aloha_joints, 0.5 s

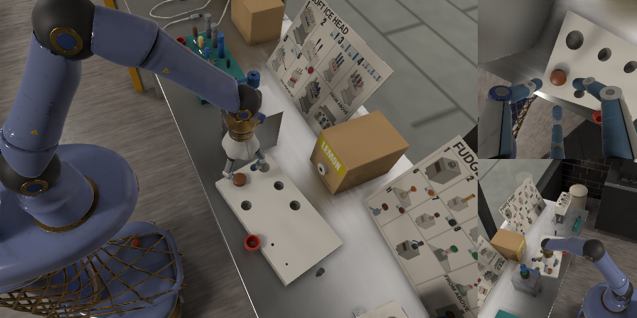R joints -8 29 -18 105 11 47 69, 509 -45 107, 0 0 -100, 10 -99 0, 55, tips 0 -35 146, 31 18 147, -31 18 146. Torso joints 585. Camera 343 -461 847, 19 50 -84, 94 -34 1
[-0.143, 0.514, -0.306, 1.833, 0.196, 0.827, 1.208, 0.39, 0.000, -0.035, 0.146, 0.031, 0.018, 0.147, -0.031, 0.018, 0.146, 0.585]

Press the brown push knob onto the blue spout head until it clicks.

[-0.122, 0.574, -0.291, 1.869, 0.238, 0.726, 1.203, 0.39, 0.000, -0.035, 0.146, 0.032, 0.018, 0.146, -0.031, 0.018, 0.146, 0.585]
